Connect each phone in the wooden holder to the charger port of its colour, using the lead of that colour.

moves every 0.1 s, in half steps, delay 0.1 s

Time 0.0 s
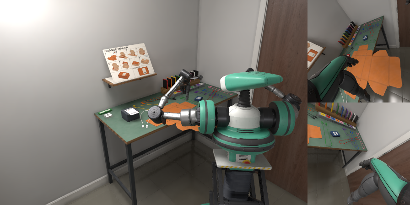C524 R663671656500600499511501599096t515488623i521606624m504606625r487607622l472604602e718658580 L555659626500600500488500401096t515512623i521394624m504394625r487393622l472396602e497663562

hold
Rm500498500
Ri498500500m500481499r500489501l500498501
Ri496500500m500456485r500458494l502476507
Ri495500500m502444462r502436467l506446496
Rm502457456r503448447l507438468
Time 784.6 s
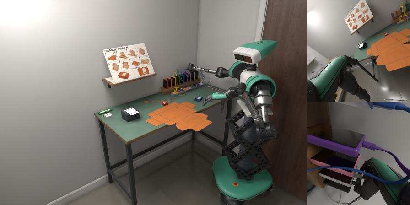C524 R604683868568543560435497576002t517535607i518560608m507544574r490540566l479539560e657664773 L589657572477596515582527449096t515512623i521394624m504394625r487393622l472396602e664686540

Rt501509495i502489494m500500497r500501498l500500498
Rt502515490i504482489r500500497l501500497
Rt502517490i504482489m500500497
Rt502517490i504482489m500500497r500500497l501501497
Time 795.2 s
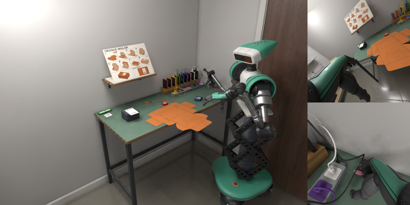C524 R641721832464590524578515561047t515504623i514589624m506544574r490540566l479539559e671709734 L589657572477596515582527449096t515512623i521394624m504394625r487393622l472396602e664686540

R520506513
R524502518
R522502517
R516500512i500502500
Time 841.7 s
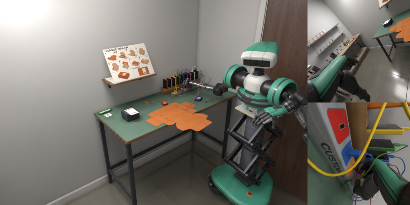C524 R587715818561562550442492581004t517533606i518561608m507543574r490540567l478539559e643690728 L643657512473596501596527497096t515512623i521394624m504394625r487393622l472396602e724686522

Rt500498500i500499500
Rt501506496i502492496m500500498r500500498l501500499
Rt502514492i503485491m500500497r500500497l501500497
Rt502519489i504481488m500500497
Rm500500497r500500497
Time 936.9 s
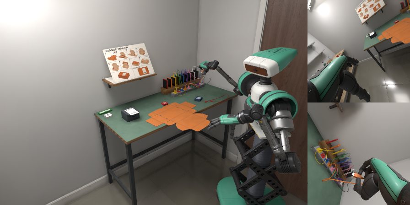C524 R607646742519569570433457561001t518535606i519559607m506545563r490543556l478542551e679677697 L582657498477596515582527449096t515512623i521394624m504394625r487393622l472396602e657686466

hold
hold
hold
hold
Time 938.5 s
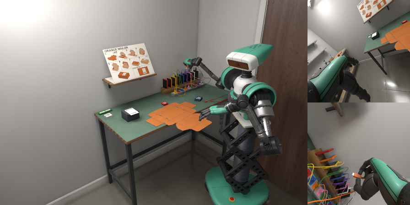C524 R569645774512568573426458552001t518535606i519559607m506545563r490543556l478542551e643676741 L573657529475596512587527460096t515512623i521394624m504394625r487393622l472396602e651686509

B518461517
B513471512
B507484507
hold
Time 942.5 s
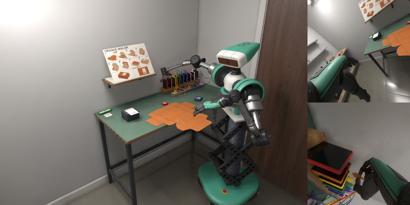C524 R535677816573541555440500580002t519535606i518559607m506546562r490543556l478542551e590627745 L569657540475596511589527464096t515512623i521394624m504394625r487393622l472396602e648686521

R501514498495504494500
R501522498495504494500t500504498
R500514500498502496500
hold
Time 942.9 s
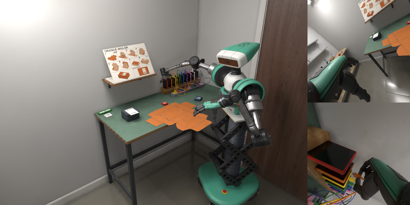C524 R536680816577539551443505582002t519535606i518559607m506546562r490543556l478542551e587629743 L569657540475596511589527464096t515512623i521394624m504394625r487393622l472396602e648686521

hold
R502502501t500504499
R500504503
R500506503
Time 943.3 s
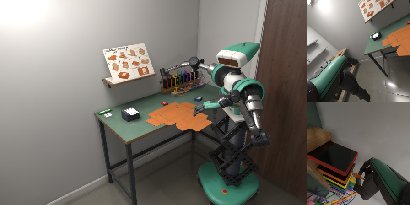C524 R536681816577539551443505582002t519535606i518559607m506546562r490543556l478542551e587630743 L569657540475596511589527464096t515512623i521394624m504394625r487393622l472396602e648686521

R500506500i501496498m500500501
R500508500
R500508500
hold
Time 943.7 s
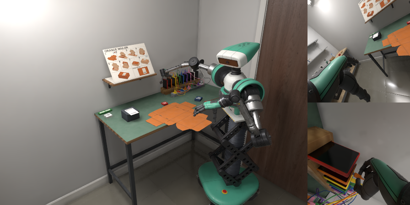C524 R536682816577539551443505582002t518535606i519558607m506546563r490543556l478542551e586630742 L569657540475596511589527464096t515512623i521394624m504394625r487393622l472396602e648686521

R502504501t501505497i501495497
R500504500t501506497i501494497
R498504499t501507497i501493497
R498502499t501508497i501492496
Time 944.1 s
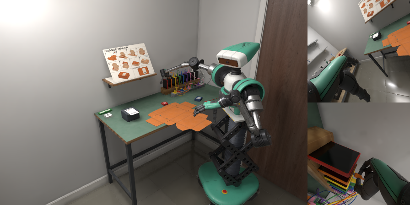C524 R536682816577539551443505582002t517535606i519558607m506546563r490543556l478542551e586630742 L569657540475596511589527464096t515512623i521394624m504394625r487393622l472396602e648686521

R500502500
Rt502509496
hold
hold
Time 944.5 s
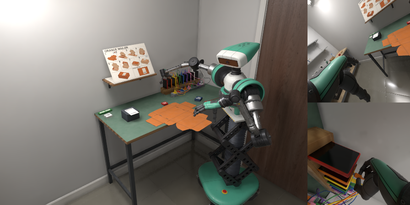C524 R536682816577539551443505582001t517536606i518558607m506546563r490543556l478542551e586630742 L569657540475596511589527464096t515512623i521394624m504394625r487393622l472396602e648686521

R500504500502500501500t503513493i503487493m500499500
R500506500503500502500t503518489i504483489
R501508498503500502500
R500510500503500502500t503519489i504483489
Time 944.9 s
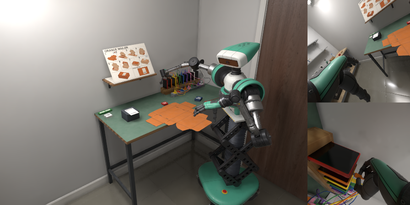C524 R536682816576539552443503582000t517536605i519558606m506545563r490543556l478542551e587630743 L569657540475596511589527464096t515512623i521394624m504394625r487393622l472396602e648686521

R500512500505500504500
R500512500
R500512500502500501500
hold
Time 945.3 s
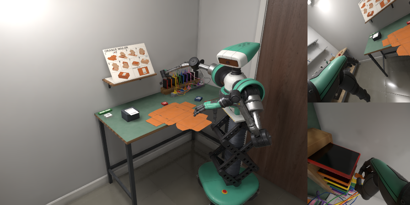C524 R536683816575539553443499582000t516537605i519558606m506545563r490543556l478542551e587630743 L569657539475596511589528464096t515512623i521394624m504394625r487393622l472396602e648686521

R500510500
hold
Rt506521487i505480487
R501514498501496498500t506524484i505478484
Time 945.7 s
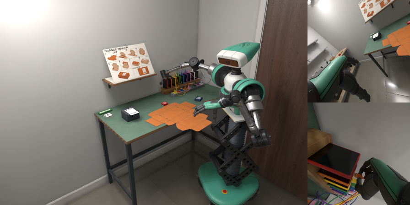C524 R536683816575540553443499582000t516537605i519558606m506545563r490543556l478542551e587630743 L569657539475596511589527464096t515512623i521394624m504394625r487393622l472396602e648686521

R501516498503496500500i505477484
R503518500502502501500
R502520501502506501500t507524484
R500522500
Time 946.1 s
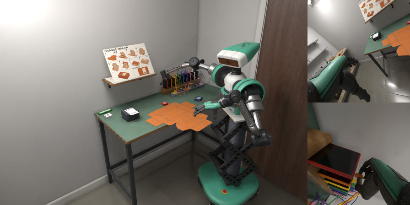C524 R536684816575540554443496582000t516538605i519558606m506545563r490543556l478542551e586631743 L569657539475596511589528464096t515512623i521394624m504394625r487393622l472396602e648686521

R501520498501498498500
R503522500t505524483
R503522502498498499500
hold
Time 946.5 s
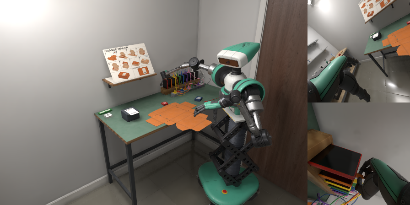C524 R536684816574539555443494582000t514538604i519559607m506545563r490543556l478542551e587631743 L569657539475596511589528464096t515512623i521394624m504394625r487393622l472396602e648686521

hold
hold
R502520501
R500522503
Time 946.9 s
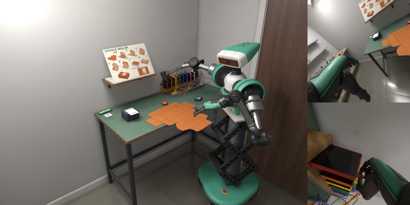C524 R536685816574539555442494582000t513539604i518559607m506545563r490543556l478542551e587631743 L569657539475596511589528464096t515512623i521394624m504394625r487393622l472396602e648686521

R500524503
hold
hold
hold
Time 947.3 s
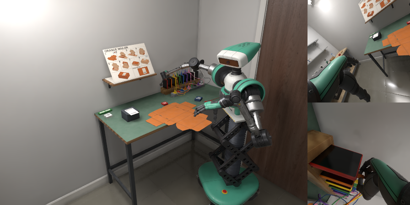C524 R536685816574540555443494582000t512539604i518559607m506545563r490543556l478542551e586631743 L569657539475596511589528464096t515512623i521394624m504394625r487393622l472396602e648686521

hold
R502516504493500492500t509519488i505479486
R501508506488500489500t508517490i504480488
R501502506486500489500t508516491i504482489
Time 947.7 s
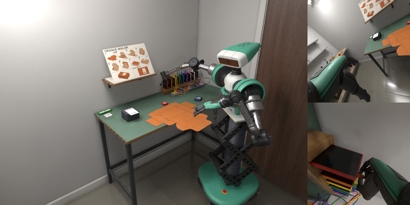C524 R536685816575539554442498582000t513538604i518558607m506545563r490543556l478542551e586631742 L569657539475596511589528464096t515512623i521394624m504394625r487393622l472396602e648686521

R499496504487500490500t506516491i503484490
R500494503492500491500t505515491i503485491
R500496503495500494500t504515491
Rt504515492i502486492
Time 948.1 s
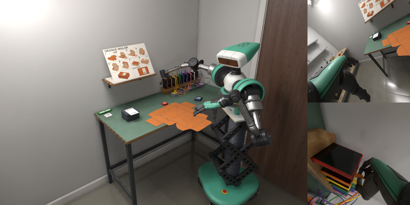C524 R535684816577539551443507582000t515537605i519558607m506545563r490543556l478542551e586631742 L569657540475596511589527464096t515512623i521394624m504394625r487393622l472396602e648686521

R500498500498500499500
R501498498t503513493i502488493
Rt503510495i502490495m500501499
Rt502507497i501493497r500501499l500500499
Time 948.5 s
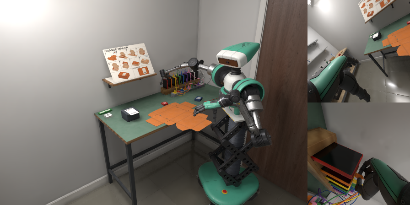C524 R536684816577538551443507582000t516537605i520559608m506545563r490543556l478542551e586631742 L569657540475596511589527464096t515512623i521394624m504394625r487393622l472396602e648686521

Rt501505498i500495498
Rt500502499i500498499m500499500r500500499l501500500
Rt500500499i501500500m500499501r500499501l500500501
Rt500499499i501501499
Rt500499500i500501499
Rt500498500i500502499
Rt500494501i499506500m500500502r500500501l501500501
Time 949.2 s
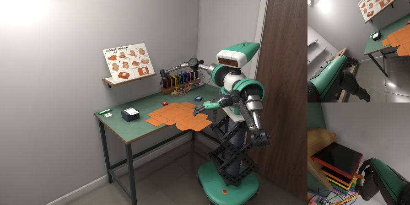C524 R536684816577538551443507582003t515534605i519561608m506545563r490542556l478542551e586631742 L569657540475596511589527464096t515512623i521394624m504394625r487393622l472396602e648686521

Rt501489501i499510500m500499506r500499502l500500503
Rt501490502i498508500m500498507r500498506l501498505
Rt501494500m500499507r500500504l500499503
Rm500500505r500499503l501498504
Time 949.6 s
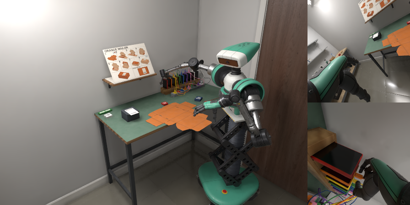C524 R536684816577538551443507582017t516524607i518570607m506543569r490541560l478541555e586631742 L569657540475596511589527464096t515512623i521394624m504394625r487393622l472396602e648686521

Rm500501504r500500502
Rl501499503
Rr500500502
Rr500500502
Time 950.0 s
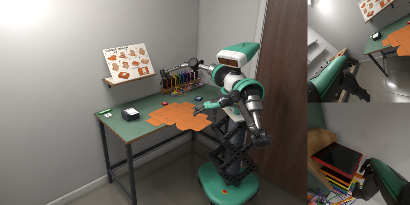C524 R536684816577538551443507582019t516523606i517570607m506544574r490541564l479539559e586631742 L569657540475596511589527464096t515512623i521394624m504394625r487393622l472396602e648686521

R500498500r500500502l500500501
R500494500r500500502
R495484494
R488472486t501502500i500497500
R489450474i500498500
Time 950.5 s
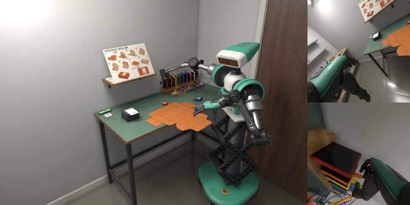C524 R535682815577538551443507582019t516523606i517570607m506544574r490541566l478539560e586630742 L569657540475596511589527464096t515512623i521394624m504394625r487393622l472396602e648686521

R500434463t501507499i501494498m500500498r500500498l501500498
R520432443502500501500t500502500i500499500m500500501r500499500l501500500
R542440424502498504500t500505499i501495499m500500499r500500499l501500499
R555456406504498505500t500498501i500501501m500500501r500500501l500500501
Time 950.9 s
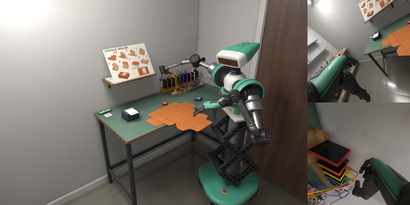C524 R536669806576539552442506581012t517528606i518566607m506544574r490540565l479539559e595620746 L569657540475596511589527464096t515512623i521394624m504394625r487393622l472396602e648686521

R560472400504498508500t500501500i500497500
R550486407500498513500t500498501i499502501e561492528
R537498420493498520500e548492519
R516512445483498530500e542492514
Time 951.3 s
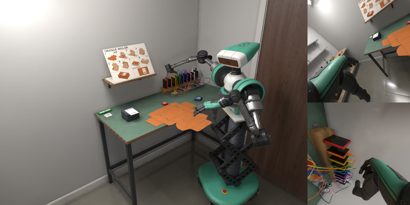C524 R547664786571545555439500579012t517528606i517565607m506544574r490540566l479539559e610617753 L569657540475596511589527464096t515512623i521394624m504394625r487393622l472396602e648686521

R498526466473498540500e539500514
R487534478466498545500e543516520
R484538481467498548500e548542526
R482540477468500549500e548544523
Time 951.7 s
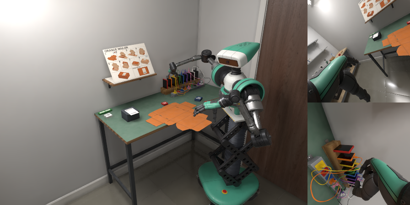C524 R546670778552573544437497578013t517527606i517567608m506544574r490540566l479539560e619621757 L569657540475596511589527464096t515512623i521394624m504394625r487393622l472396602e648686521

R479538472471504548500e540520513
R478536469473508550500
R480536467473510550500
R481538468472510551500
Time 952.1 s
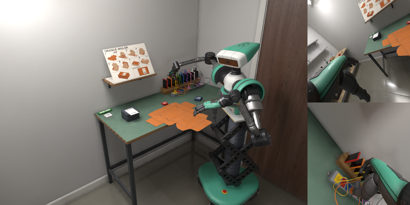C524 R540680772523594526442492581013t517527606i517567608m506544574r490540566l479539560e627622759 L569657540475596511589527464096t515512623i521394624m504394625r487393622l472396602e648686521

R484540468473512550500
R484540468472518547500
R485542466471522546500
R486544465469524544500
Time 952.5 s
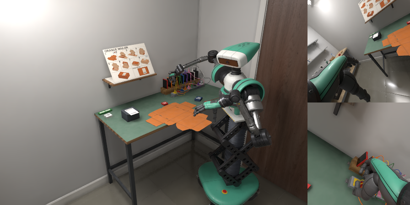C524 R535688764490599505455491589013t517527606i517567608m506544574r490540566l479539560e632620759 L569657540475596511589527464096t515512623i521394624m504394625r487393622l472396602e648686521

R489542464470524540500
R490532470476520532500
R493522480483514522500
R497512490492508511500
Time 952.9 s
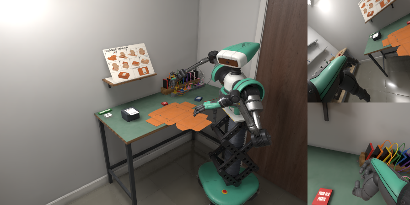C524 R532696756464593490471499596013t517527606i517567608m506544574r490540566l479539560e633622760 L569657540475596511589527464096t515512623i521394624m504394625r487393622l472396602e648686521

R500504497
hold
R500498500500500500500
hold
B499504494
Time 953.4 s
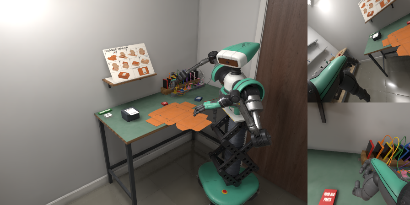C524 R532697756461591489473500596013t517527606i517567608m506544574r490540566l479539560e633622760 L569657540475596511589527464096t515512623i521394624m504394625r487393622l472396602e648686521

B497510485
R501498498 B494518473
B492525463
B490532453
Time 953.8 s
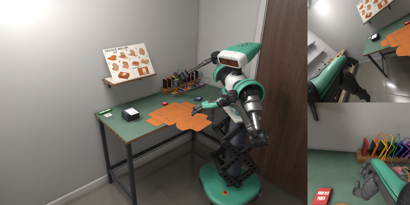C524 R543697758460591492480500598013t517527606i517567608m506544574r490540566l479539560e645622754 L565657540476596512586527458096t515512623i521394624m504394625r487393622l472396602e643686515

B489538444
B488542437
B487546432
B486548428
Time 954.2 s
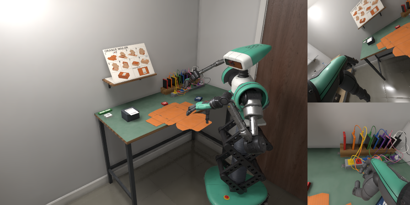C524 R573697758459591499498500600013t517527606i517567608m506544574r490540566l479539560e673622736 L556657540478596516577527443096t515512623i521394624m504394625r487393622l472396602e628686502

B486550425
B486550425
B487550427
B487547430
